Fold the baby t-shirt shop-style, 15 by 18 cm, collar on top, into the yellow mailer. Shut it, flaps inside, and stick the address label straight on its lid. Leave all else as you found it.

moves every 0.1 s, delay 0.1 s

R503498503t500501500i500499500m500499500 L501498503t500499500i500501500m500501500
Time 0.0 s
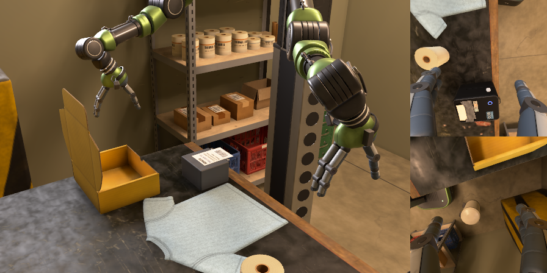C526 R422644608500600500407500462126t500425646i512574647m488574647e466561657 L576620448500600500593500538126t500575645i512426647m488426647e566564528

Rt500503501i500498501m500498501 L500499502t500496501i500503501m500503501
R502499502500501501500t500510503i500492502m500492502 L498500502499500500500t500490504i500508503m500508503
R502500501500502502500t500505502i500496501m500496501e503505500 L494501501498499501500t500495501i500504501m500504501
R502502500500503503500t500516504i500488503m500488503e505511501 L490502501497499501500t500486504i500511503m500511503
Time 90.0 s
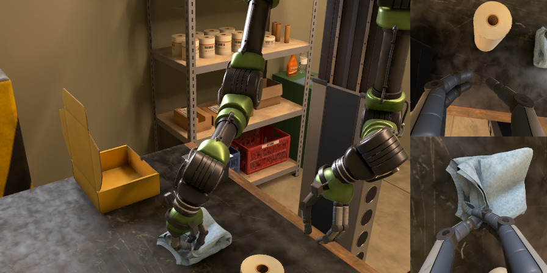C526 R491676463511594531580473554000t500497645i512496644m488506647e526599535 L561650442473594480439500579024t500521646i512480647m488480646e618617518

R502499505t500522485i500489492m500480489
R502499503499500501500t500508496i500500499m500491496
R501499502498500502500t500489500i500516502m500507499
R501499502497500502500t500494501i500509502m500501500
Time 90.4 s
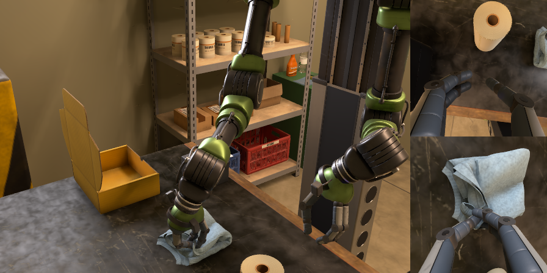C526 R491676465511595530580473554000t500497645i512498645m488506647e527601538 L561650442473594480439500579024t500521646i512480647m488480646e618617518

R501499502496499503500t500485501i500515502m500510500
R500498502495499503500t500493501i500507501m500505500
R500497502494499503500t500491500i500510500m500509500
R499495501493499503500t500497500i500505500m500503500
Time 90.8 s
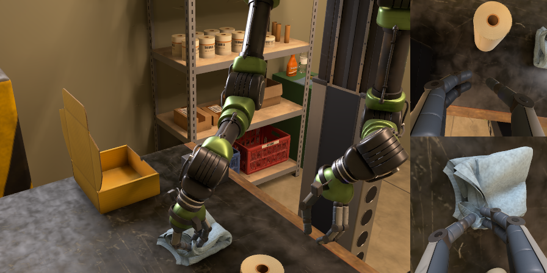C526 R492676465508596526580478556010t500485645i512512647m488513646e528603541 L561650442473594480439500579024t500521646i512480647m488480646e618617518

R499495502492499504500t500494500i500508500m500506500
R499494502491499505500i500505500
R500493504490499506500
R500491506489499506500
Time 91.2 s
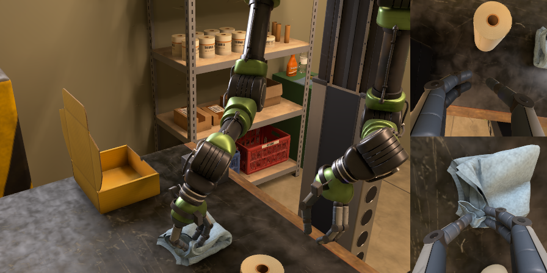C526 R491675465503598518580487558023t500479646i512519647m488519646e531607547 L561650442473594480439500579024t500521646i512480647m488480646e618617518

R500489509487499507500
R500487512486499508500
R501486514487499509500
R501486514488499508500
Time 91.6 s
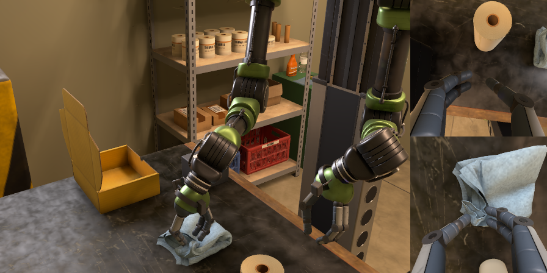C526 R491671467495600504580501560026t500478646i512521647m488521646e534612558 L561650442473594480439500579024t500521646i512480647m488480646e618617518

R501489512490500506500
R500492509493500505500
R500496505496500503500
R500498503
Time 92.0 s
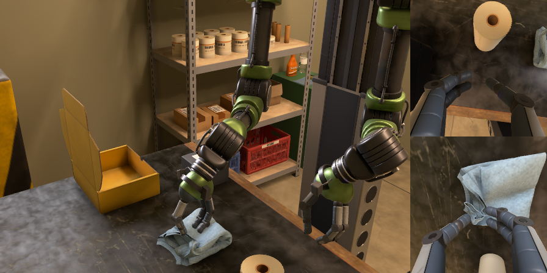C526 R491667470487599491579515559026t500478646i512521647m488521646e538616568 L561650442473594480439500579024t500521646i512480647m488480646e618617518

hold
hold
R501501503499500500500
R501504504499500501500
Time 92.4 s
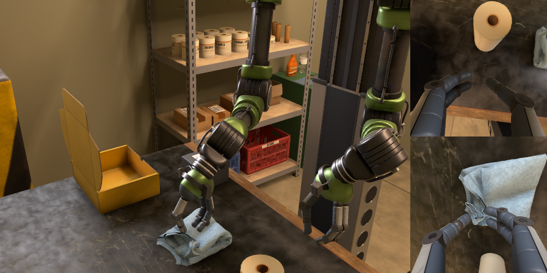C526 R491667471486598490579517559026t500478646i512521647m488521646e538616569 L561650442473594480439500579024t500521646i512480647m488480646e618617518

R502507507498500502500
R502509508498500503500
R502511509497500503500
R502511509497499503500
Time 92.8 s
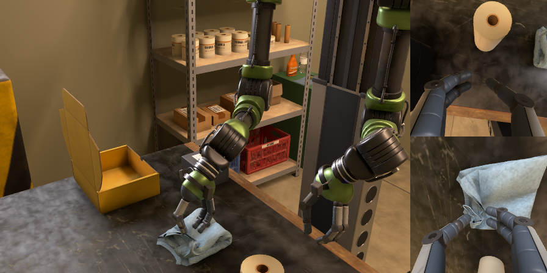C526 R491670472484598488578520559026t500478646i512521647m488521646e539617572 L561650442473594480439500579024t500521646i512480647m488480646e618617518

R501511508
R501509506499500502500
R499507503
R498505500
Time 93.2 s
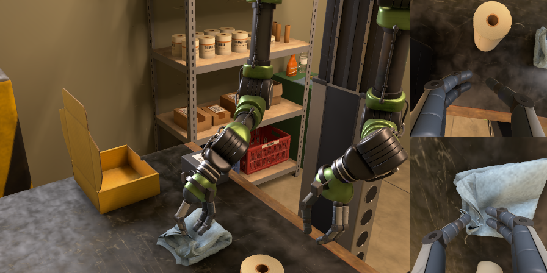C526 R491673474481597486577524559026t500478646i512521647m488521646e540617575 L561650442473594480439500579024t500521646i512480647m488480646e618617518

R495503496
R492502493
R490501491
R488501490
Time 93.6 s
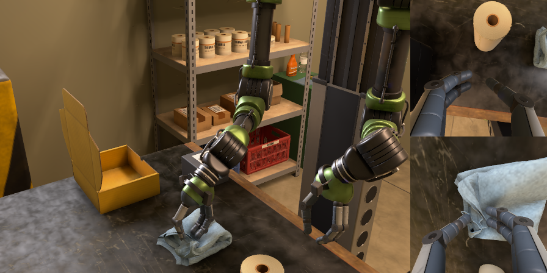C526 R489675473481597486578524559026t500478646i512521647m488521646e540617574 L561650442473594480439500579024t500521646i512480647m488480646e618617518

R488501490
R488501490
R489500490
R489500490
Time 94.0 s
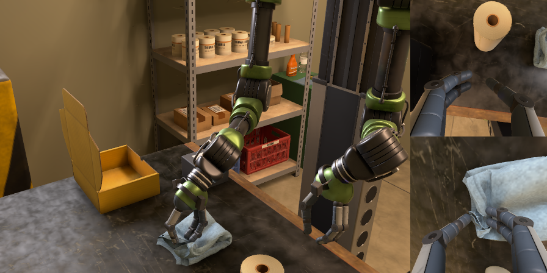C526 R485675469481597486578524559026t500478646i512521647m488521646e538616569 L561650442473594480439500579024t500521646i512480647m488480646e618617518

R489501489
R488501489500500499500
R487501488
R488501489501500499500
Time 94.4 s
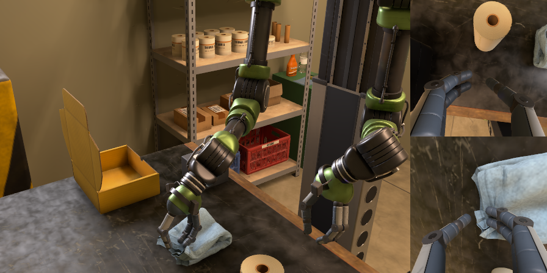C526 R481676465482597486578523559026t500478646i512521647m488521646e535615565 L561650442473594480439500579024t500521646i512480647m488480646e618617518

R489501490501500499500
R491501492
R493500494500500499500
R495499496
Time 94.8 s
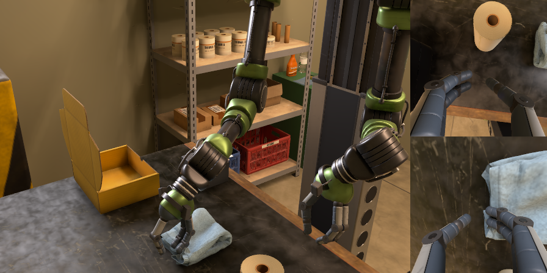C526 R477676462483598487578522559026t500478646i512521647m488521646e533613559 L561650442473594480439500579024t500521646i512480647m488480646e618617518

R497496499
R499492502
R501487505
R502482507499500501500
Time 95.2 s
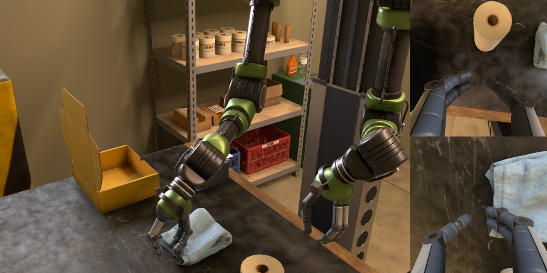C526 R476675461483598487578521559026t500478646i512521647m488521646e532612558 L561650442473594480439500579024t500521646i512480647m488480646e618617518

R502479508499500502500
R502479508
R502482508499500502500
R501486506
